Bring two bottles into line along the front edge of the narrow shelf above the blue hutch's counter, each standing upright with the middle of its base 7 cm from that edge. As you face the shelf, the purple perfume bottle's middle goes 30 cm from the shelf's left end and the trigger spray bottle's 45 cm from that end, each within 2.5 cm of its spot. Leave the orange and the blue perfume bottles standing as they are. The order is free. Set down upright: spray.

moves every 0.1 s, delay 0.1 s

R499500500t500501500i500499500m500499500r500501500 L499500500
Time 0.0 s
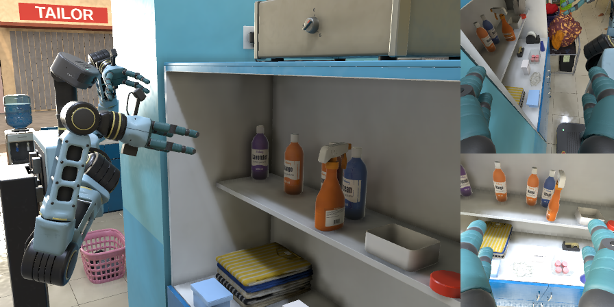C512 R470542488582531547553486416112t519434631i519566631m481566631r481434631e406598455 L416519606559544433421514440111t519566631i519434631m481434631r481566631e374559684

R504502501504503505500t500512500i500488500m500488500r500512500e505499499
R512506502511507512500e509496497
R524510504520513521500t500511500i500489500m500489500r500511500e507489494
R534516506529518529500t500510499i500490499m500490499r500510499e502482492
R541519507535523534500t500502500i500499500m500499500r500501500e499476491
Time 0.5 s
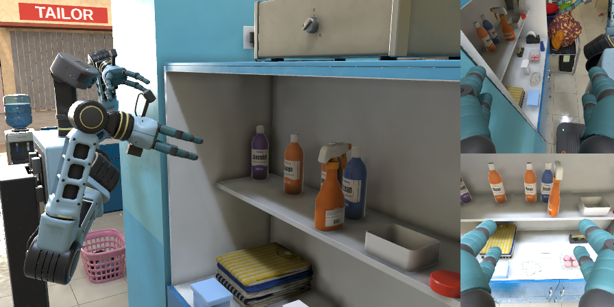C512 R475544488582536545547505412091t519447631i519554632m481554632r481446632e408597454 L416519606559544433421514440111t519566631i519434631m481434631r481566631e374559684

R543522508538526535500t500507501i500490501m500490501r500510501e499473491
R544523508538529535500t500504500i500496500m500496500r500504500e502471491
R543524508538530534500t500504500i500497500m500497500r500503500e507471492
R543524508538531534500t500502499i500498499m500498499r500502499e508468492
R543525508539532532500t500506500i500490500m500490500r500510500
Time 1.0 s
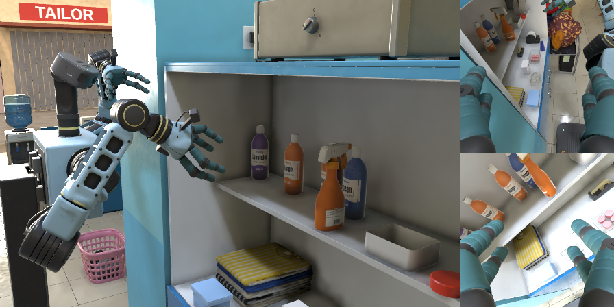C512 R492553491576552540500561421076t519454631i519547632m481547632r481453632e409587451 L416519606559544433421514440111t519566631i519434631m481434631r481566631e374559684

R542525508539533531500t500514499i500477498m500477498r500523498
R542526509539534530500t500503500i500495500m500495500r500505500
R541526509538535530500t500495500i500507500m500507500r500493500
R541527509538536530500e527480500
R541527510538537529500e528484501
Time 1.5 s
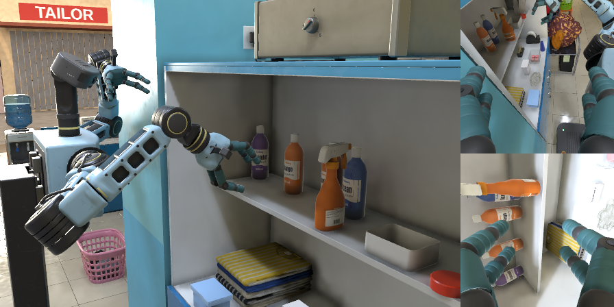C512 R509563494569562538445579472065t519458631i519539632m481539632r481461632e414576449 L416519606559544433421514440111t519566631i519434631m481434631r481566631e374559684

R541527510537538528500e531487503
R541528510537539527500
R541528510537540527500
R540528511537541526500
R540528511536542526500
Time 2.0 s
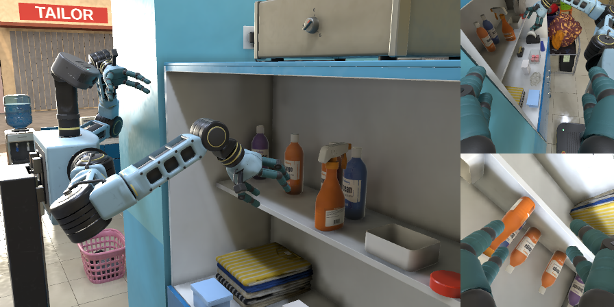C512 R526574497563568537423548542074t519455631i519545632m481545632r481455632e426570450 L416519606559544433421514440111t519566631i519434631m481434631r481566631e374559684

R536526510533539523500
R531523509529535520500
R522516507521526514500
R512509504
hold
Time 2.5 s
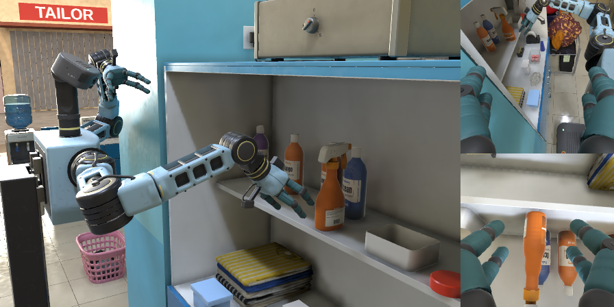C512 R539584500561571536448502585074t519455631i519545632m481545632r481455632e437568453 L416519606559544433421514440111t519566631i519434631m481434631r481566631e374559684

hold
hold
hold
R499499501500500500500
L498500501
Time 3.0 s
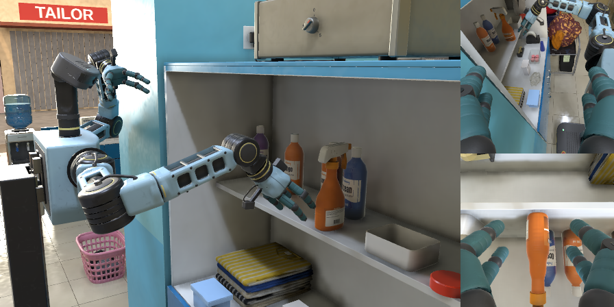C512 R539584500561571536450500586074t519455631i519545632m481545632r481455632e438567453 L416519606559544433421514440111t519566631i519434631m481434631r481566631e374559684

R500499501
R505501504
R513502509
R526505517
R537507523500499500500
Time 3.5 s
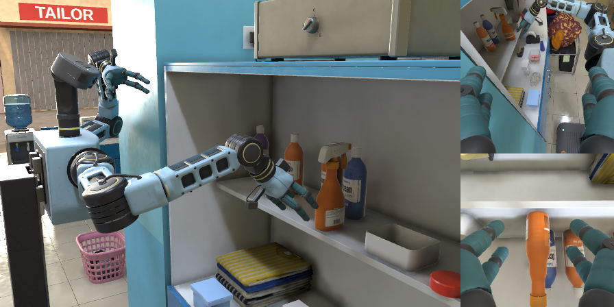C512 R542585502561571536449500586074t519455631i519545632m481545632r481455632e440567454 L415519606559544433421514440111t519566631i519434631m481434631r481566631e374559684

R544509528
R545508529
R541506526
R533504522t500505500i500497500m500497500r500503500
R524503517
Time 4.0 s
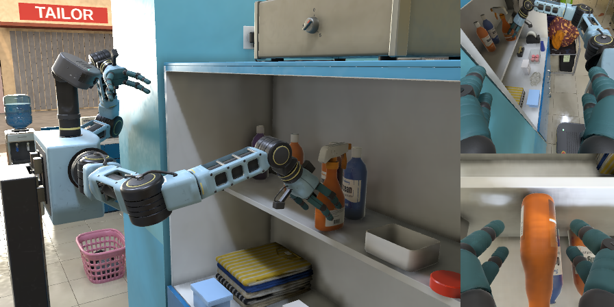C512 R559588511560571537448500586074t519455631i519545632m481545632r481455632e455567463 L416519606559544433421514440111t519566631i519434631m481434631r481566631e374559684

R516501512
Rt500505500i500496500m500496500r500504500
Rt500505500
R500499502t500505500i500496500m500496500r500504500
Rt500505500i500496500m500496500r500504500
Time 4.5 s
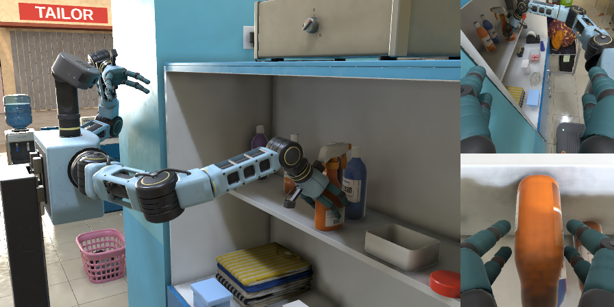C512 R565589515561571536449500586061t519463631i519541632m481541632r481459632e461568469 L416519606559544433421514440111t519566631i519434631m481434631r481566631e374559684

Rt500505500i500496500m500496500r500504500
Rt500505500i500496500m500496500r500504500
Rt500505500i500496500m500496500r500504500
Rt500505500i500495500m500495500r500505500
Rt500501500i500495500m500495500r500505500
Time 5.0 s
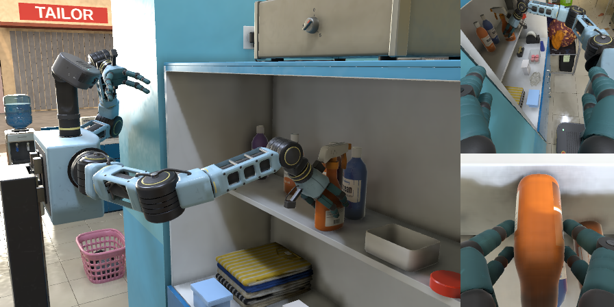C512 R565589515561571536449500586049t519470631i519536632m481536632r481464632e462568469 L416519606559544433421514440111t519566631i519434631m481434631r481566631e374559684

Rt500499500i500499500m500495500r500505500
Rm500499499r500506499
Rr500506499
Rr500506499
R498498500t500506499i500491499m500491499r500508499
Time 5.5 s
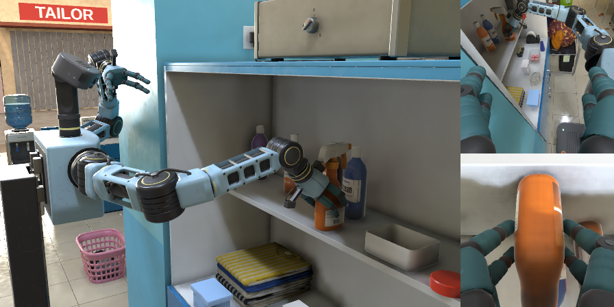C512 R565589515561571536449500586049t519469631i519534632m481533631r481471631e462568469 L416519606559544433421514440111t519566631i519434631m481434631r481566631e374559684

R498494500t500514496i500478494m500478495r500520494
R498490500t500521493i500467489m500467489r500531488
R498488500t500521493i500466488m500466488r500533487
R497487501
R496490501
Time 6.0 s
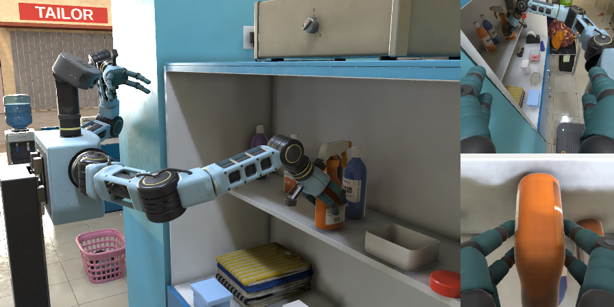C512 R566587515561571536449500586044t519472630i519532631m481531631r481473631e462568469 L416519606559544433421514440111t519566631i519434631m481434631r481566631e374559684

R496492500
hold
hold
hold
hold
R497497501
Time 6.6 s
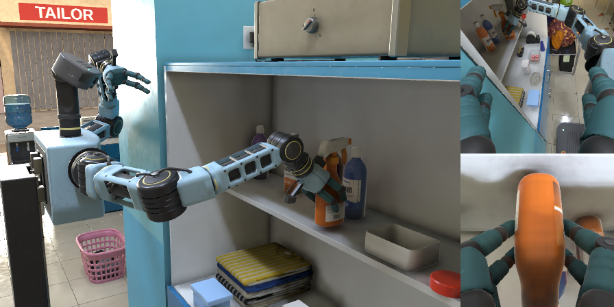C512 R565586515561571536449500586044t519472630i519532631m481531631r481473631e462567469 L416519606559544433421514440111t519566631i519434631m481434631r481566631e374559684

hold
R496496501
R494495501
hold
R495496501
hold
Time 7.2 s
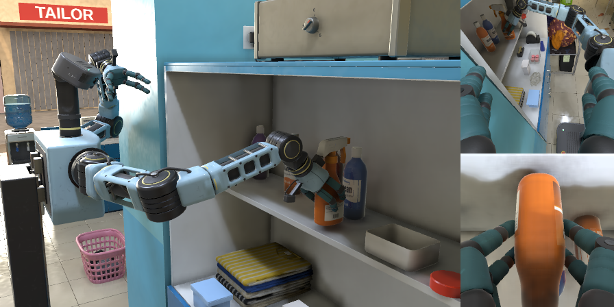C512 R565585515561571536449500586044t519472630i519532631m481531631r481473631e462567469 L416519606559544433421514440111t519566631i519434631m481434631r481566631e374559684

hold
R495497507
R492497513
R487497524e500498502
R484497532e502496503
R481497538
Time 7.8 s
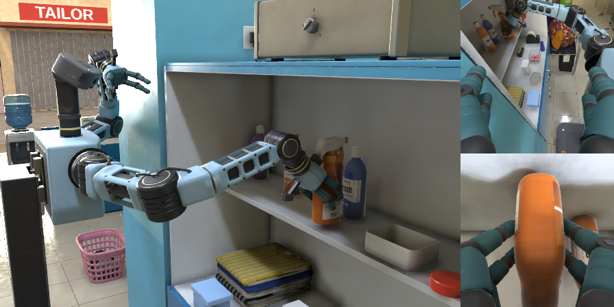C512 R563585518561571536449500586044t519472630i519532631m481531631r481473631e462567469 L416519606559544433421514440111t519566631i519434631m481434631r481566631e374559684

R481498539
R482498537
R484500533
R486503526
R489506520
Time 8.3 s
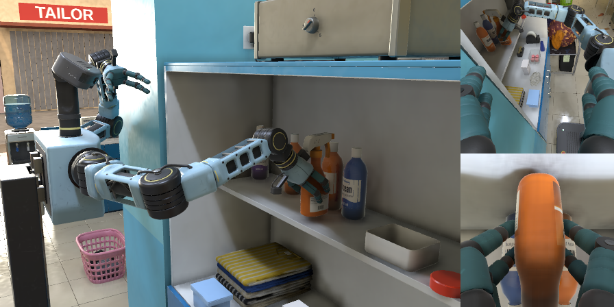C512 R558585533561571536449500586044t519472630i519532631m481531631r481473631e463566470 L416519606559544433421514440111t519566631i519434631m481434631r481566631e374559684

R492508512
R495508506t500515496i500474493m500474492r500525492
R496506503t500505499i500491498m500491498r500509498
Rt500499500i500501500m500501500r500499500
Rt500497500i500503500m500503500r500497500
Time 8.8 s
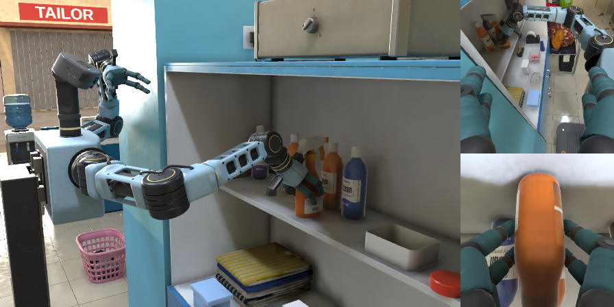C512 R556589538561571536449500586044t519472630i519532631m481531631r481473631e464567471 L416519606559544433421514440111t519566631i519434631m481434631r481566631e374559684

R497499500t500495500i500505500m500505500r500495500
Rt500483500i500516500m500516500r500481500
Rt500484500i500514500m500514500
Rt500489500i500508500m500510500r500487500
Rm500503500
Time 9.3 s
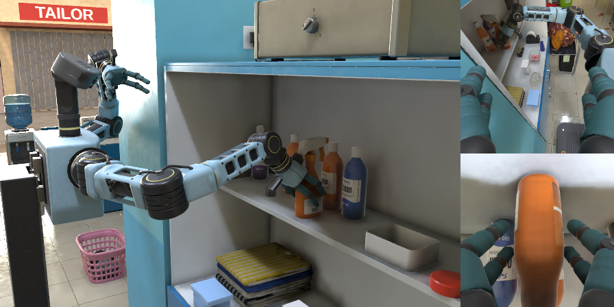C512 R555589538561571536449500586071t519457631i519545632m481543631r481458632e464567471 L416519606559544433421514440111t519566631i519434631m481434631r481566631e374559684

Rr500499500
hold
R499499500
R499500499
hold
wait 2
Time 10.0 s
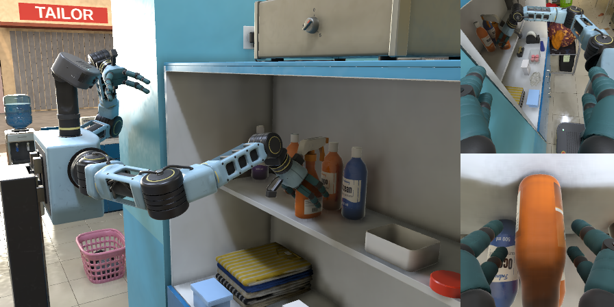C512 R556589538561571536449500586076t519454631i519547631m481546631r481454631e464567471 L416519606559544433421514440111t519566631i519434631m481434631r481566631e374559684

hold
R494498497
R488498494
R480497489
R473497484
R464496479
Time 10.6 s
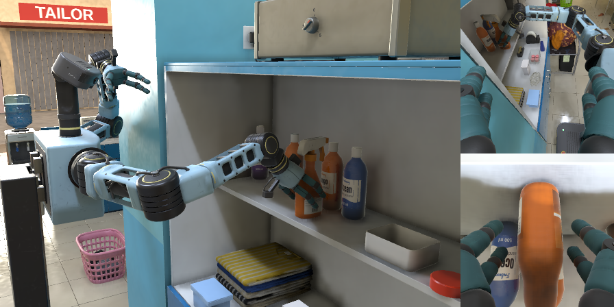C512 R551589535561571536449500586076t519454631i519547631m481546631r481454631e460567467 L416519606559544433421514440111t519566631i519434631m481434631r481566631e374559684

R457496475
R448495475501498500500
R444493480501496500500
R452492504502490499500
R465490531502484497500
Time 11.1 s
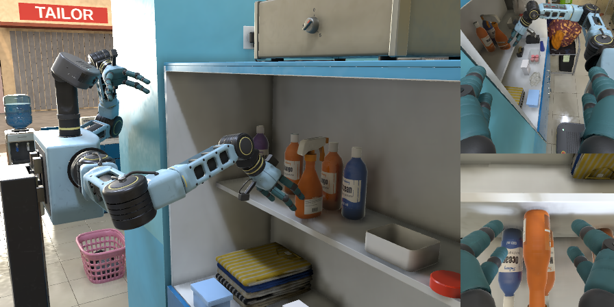C512 R535587527561570538447500585076t519454631i519547631m481546631r481454631e448567458 L416519606559544433421514440111t519566631i519434631m481434631r481566631e374559684

R480490554503480496500
R489490566504478496500
R494490571504477496500
R494490571505477496500
R494489570505477496500
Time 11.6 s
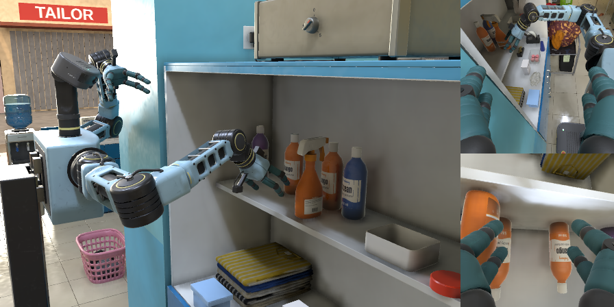C512 R529584549552565555427500568076t519454631i519547631m481546631r481454631e451567460 L416519607559544433421514440111t519566631i519434631m481434631r481566631e374559684

R493489570506477496500e535497534
R494488571506477497500e535497537
R494489571506477497500e534496540
R495489572506478497500
R496489571506478497500
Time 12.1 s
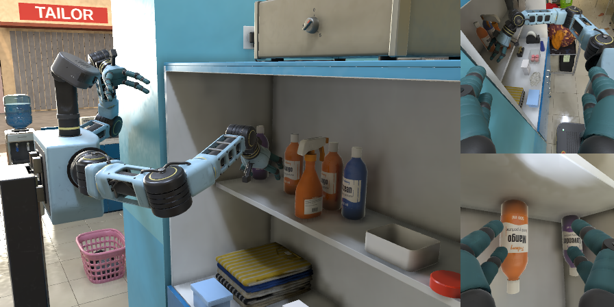C512 R527580576534559573410499543076t519454631i519547631m481546631r481454631e465566473 L415519606559544433421514440111t519566631i519434631m481434631r481566631e374559684

R496489569507478498500
R496490565507479498500
R496491558506482498500
R496493549505485499500
R496494537504489499500
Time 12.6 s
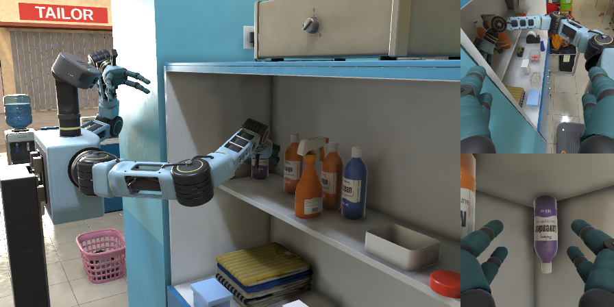C512 R526576602513553584401499516076t519454631i519547631m481546631r481454631e477567492 L416519606559544433421514440111t519566631i519434631m481434631r481566631e374559684

R497496526503492499500
hold
R498498506
hold
hold
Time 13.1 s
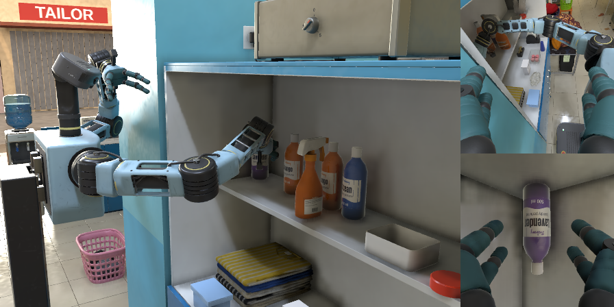C512 R525575611506550586400500507076t519454631i519547631m481546631r481454631e480568502 L416519607559544433421514440111t519566631i519434631m481434631r481566631e374559684

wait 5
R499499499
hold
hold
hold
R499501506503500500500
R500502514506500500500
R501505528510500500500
